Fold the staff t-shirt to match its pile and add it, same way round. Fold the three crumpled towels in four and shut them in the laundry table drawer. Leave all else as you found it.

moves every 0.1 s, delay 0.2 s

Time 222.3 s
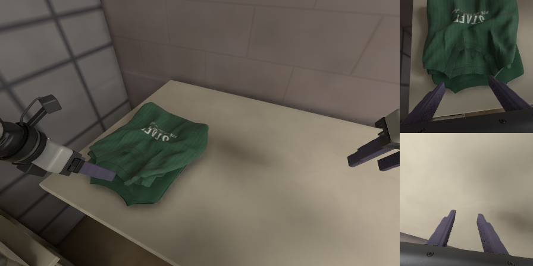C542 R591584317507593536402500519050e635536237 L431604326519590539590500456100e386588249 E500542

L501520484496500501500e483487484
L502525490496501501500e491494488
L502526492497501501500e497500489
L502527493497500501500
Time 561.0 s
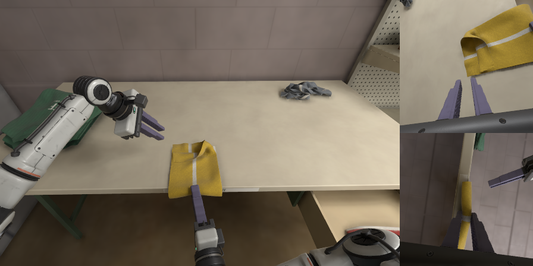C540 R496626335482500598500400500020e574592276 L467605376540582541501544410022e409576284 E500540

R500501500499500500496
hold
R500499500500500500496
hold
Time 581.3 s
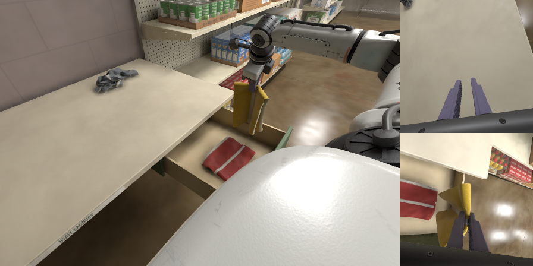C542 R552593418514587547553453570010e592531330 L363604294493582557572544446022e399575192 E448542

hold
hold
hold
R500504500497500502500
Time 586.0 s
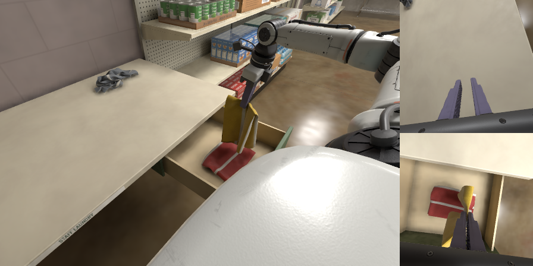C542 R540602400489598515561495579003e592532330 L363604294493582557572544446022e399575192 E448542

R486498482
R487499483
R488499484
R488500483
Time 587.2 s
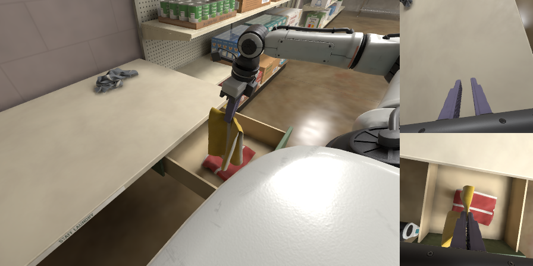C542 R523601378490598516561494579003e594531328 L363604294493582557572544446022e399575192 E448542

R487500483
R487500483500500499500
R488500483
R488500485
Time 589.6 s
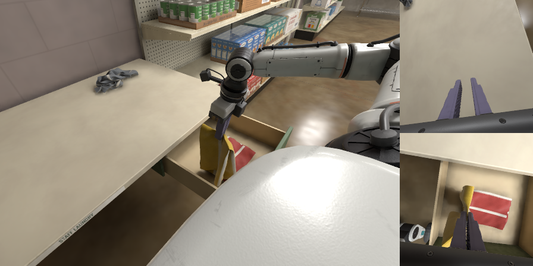C542 R517612370488598513561496579003e592532330 L363604294493582557572544446022e399575192 E448542

R507510510498500501500
R507511510
R508510509499500501500
R507510509498500502500
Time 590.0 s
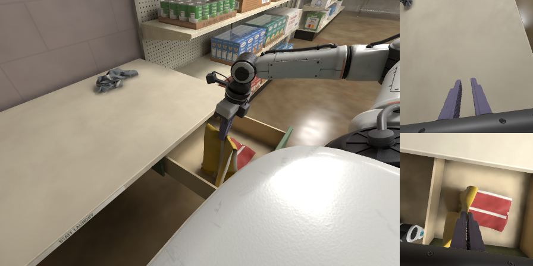C542 R520617374487599511561499580003e592532330 L363604294493582557572544446022e399575192 E448542

R507510510
R507510510499500501500
R507510510499500501500
R508510510498500501500
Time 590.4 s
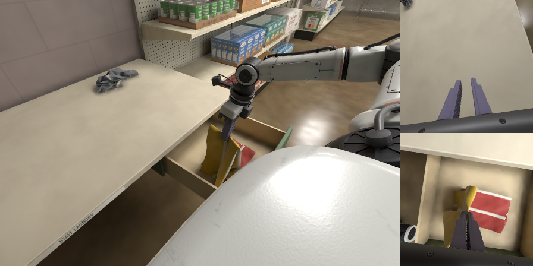C542 R523622379485598509561502580003e592532331 L363604294493582557572544446022e399575192 E448542

R507510509498500501500
R507510509499500501500
R507510509499500501500
R507510510498500502500
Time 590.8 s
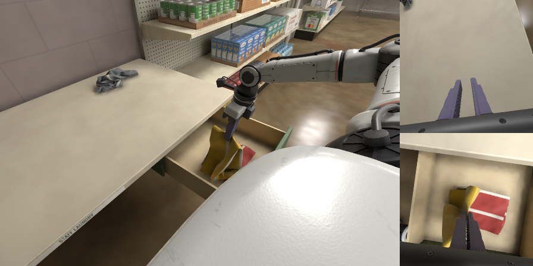C542 R527626383483598506561505579003e590533332 L363604294493582557572544446022e399575192 E448542

R507510510
R507509509499500501500
R504506505
hold
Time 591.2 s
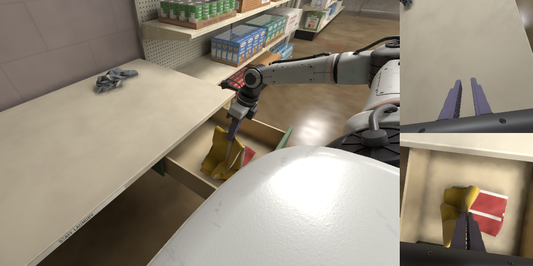C542 R530631387481598504560508579003e589535333 L363604294493582557572544446022e399575192 E448542

hold
hold
hold
R500499500499500500500
hold
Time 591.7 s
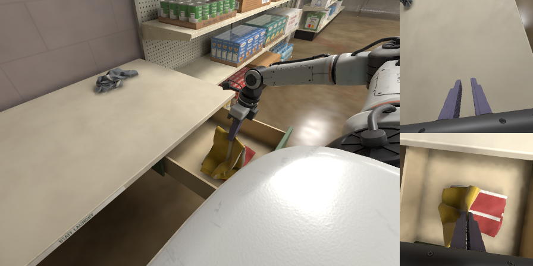C542 R530631388481598504560508579003e589535333 L363604294493582557572544446022e399575192 E448542

R501503502
R504508505499500501500
R506511508498500502500
R507512509498500501500
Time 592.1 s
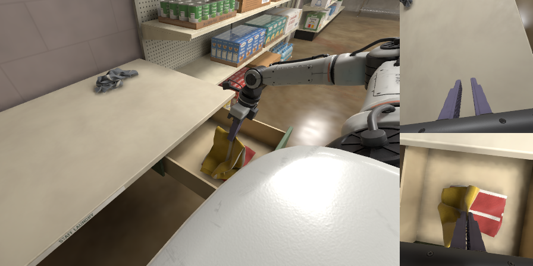C542 R531633389481598503560509579003e588536334 L363604294493582557572544446022e399575192 E448542

R507512508498500501500
R507511508
R507511509499500501500
R507511509
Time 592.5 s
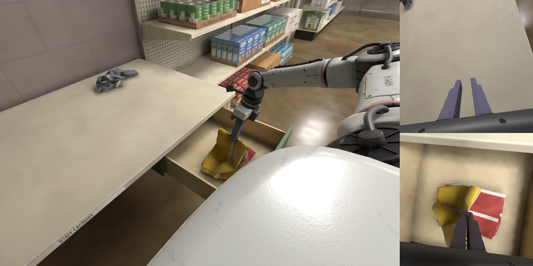C542 R534638392479598500560513579003e585539336 L363604294493582557572544446022e399575192 E448542

R506512508499500501500
R506512508499500501500
R506511509499500501500
R507511509499500501500
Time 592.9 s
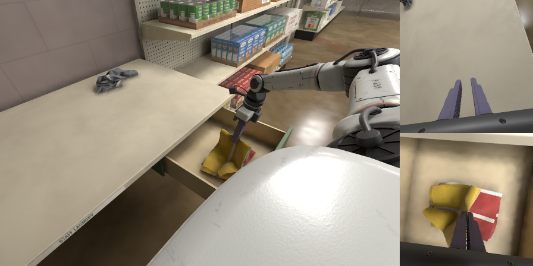C542 R537643396477597498560515579003e582542338 L363604294493582557572544446022e399575192 E448542

R507511508499500501500
R507511508499500501500
R506512508
R505513508499500500500
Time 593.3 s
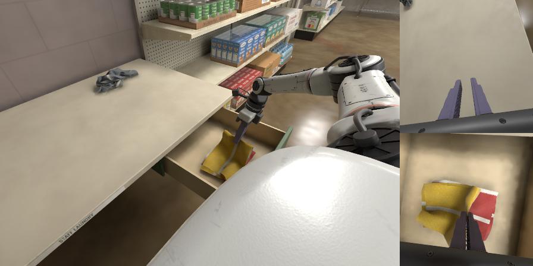C542 R540648400476597497559518579003e578546340 L363604294493582557572544446022e399575192 E448542

R505513508e484511507
R505513507
R505512508500500501500
R506513507499500501500
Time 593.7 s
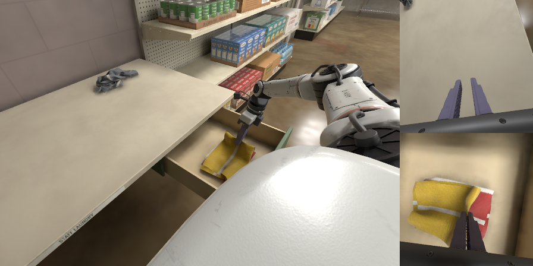C542 R542654403476597496559518578003e572551342 L363604294493582557572544446022e399575192 E448542

R505511505
hold
hold
hold
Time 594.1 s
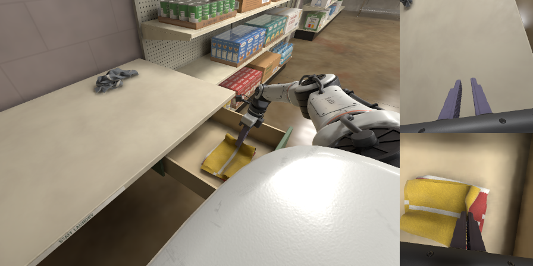C542 R544658405475597495559520578003e566557343 L363604294493582557572544446022e399575192 E448542

R500500501
hold
hold
hold
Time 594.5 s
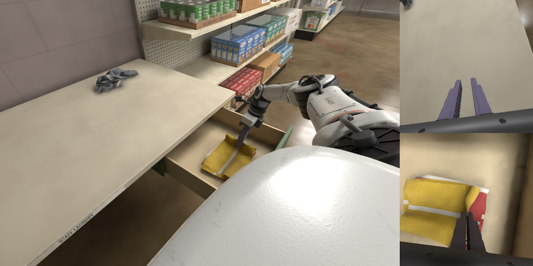C542 R544658406475597495559519578003e566557343 L363604294493582557572544446022e399575192 E448542

R500500499500500500523
hold
hold
hold
hold
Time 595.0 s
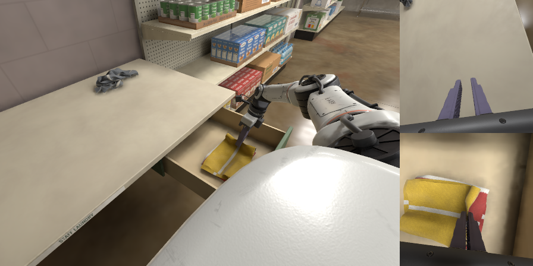C542 R544658405475597495559519578005e566557343 L363604294493582557572544446022e399575192 E448542

hold
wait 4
R501499503
R503497505501500499500
R503496505
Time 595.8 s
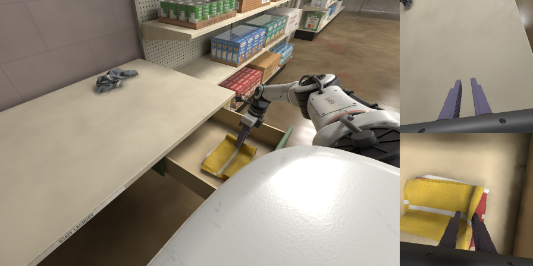C542 R544658406475597495559519578026e566557343 L363604294493582557572544446022e399575192 E448542

R503496504501500499500
R502497504502500499500
R503496505
R504494505501500499500
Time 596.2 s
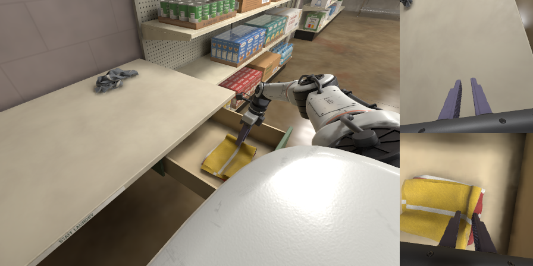C542 R545656408476597497559517579026e566556343 L363604294493582557572544446022e399575192 E448542

R504492505501500499500
R504491505502500499500
R505491505
R504491505501500499500
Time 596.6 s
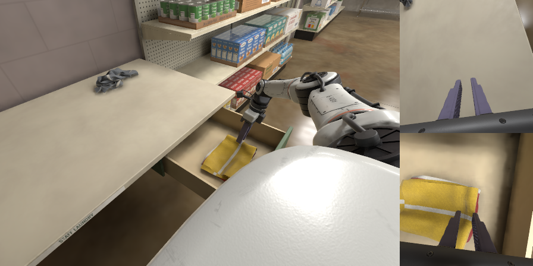C542 R547653410478597499560515579026e567554343 L363604294493582557572544446022e399575192 E448542

R503490505501501499500
R502486503502500498500
R501480501504500497500
R500477499505500497500
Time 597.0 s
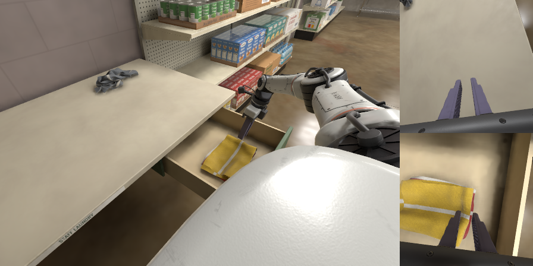C542 R549649412479598501560512579026e570551343 L363604294493582557572544446022e399575192 E448542

R499477499504500497500
R499478500504500497500
R498477499504500497500
R494471496505497497500
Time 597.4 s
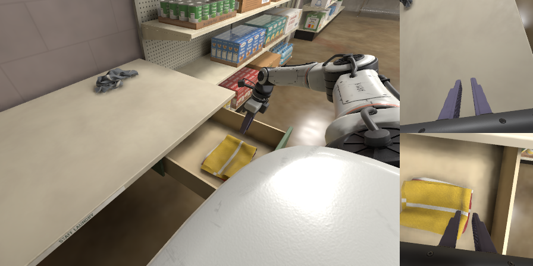C542 R549639412484598507561504579026e579543340 L363604294493582557572544446022e399575192 E448542

R490466493506495496500
R487464492506495496500
R486464491506494496500
R487464491506494496500
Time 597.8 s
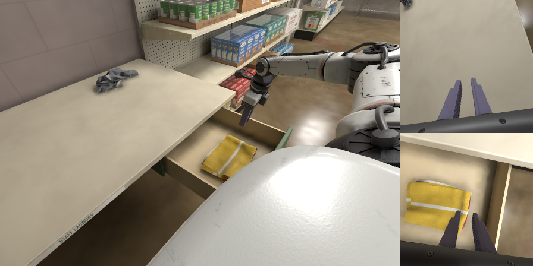C542 R545626410489598516557493582026e586537335 L363604294493582557572544446022e399575192 E448542

R487464492506494496500
R487464492506494496500
R487467492506495496500
R493480495504497498500
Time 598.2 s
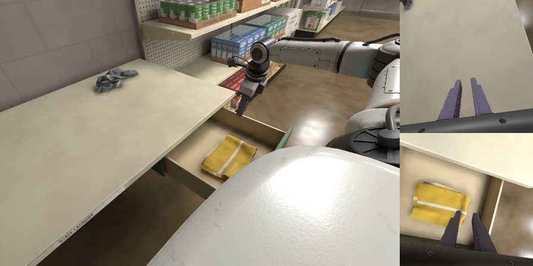C542 R539609406494597525548481586026e591534331 L363604294493582557572544446022e399575192 E448542

R497494499
hold
hold
B501500500
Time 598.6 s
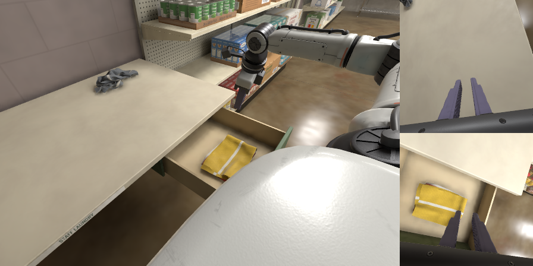C542 R537602405495595529544476586026e592533331 L363604294493582557571544446022e399575192 E448542

B507500500
R500500500 B517500500
B530500500
B541500500
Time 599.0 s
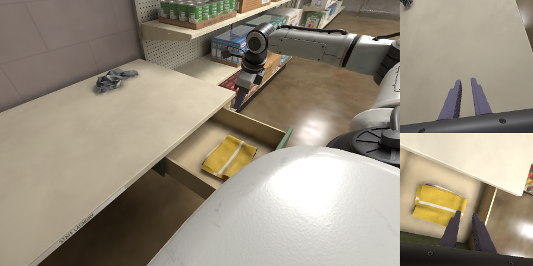C542 R536602405495595529544476586026e591533331 L363604294492582557571544446022e399575193 E448542

B550500500
B557500500
B561500500
B563500501
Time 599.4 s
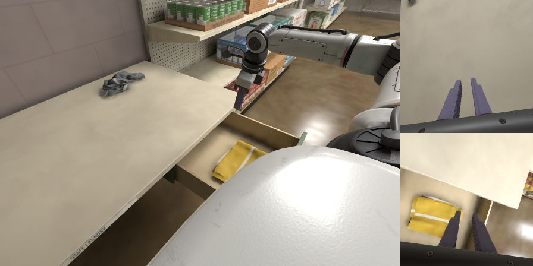C542 R537602405495595529544476586026e589533333 L363604294492582557571544446022e396575195 E448542

B562500501
B558500500
B553500500
B545500500
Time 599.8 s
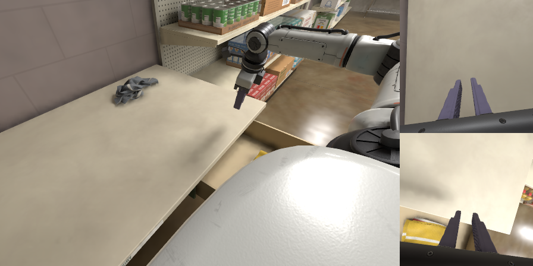C542 R537602404495596529544476586026e589533332 L363604294493582557572544446022e397575194 E448542

B535500500
R501499499500500500500 B524500500
B512500500
hold
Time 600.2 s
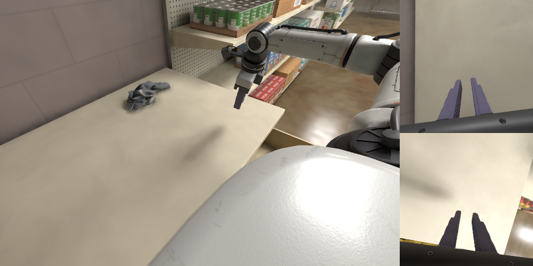C542 R537602404496596529544476586026e591533331 L363605294493582557572544446022e399575193 E448542

hold
hold
hold
hold
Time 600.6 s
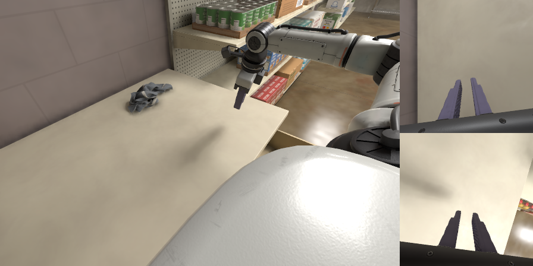C542 R537602405495596529544476586026e591533331 L363604294493582557571544446022e399575192 E448542

hold
hold
E511498
E534493
E561488
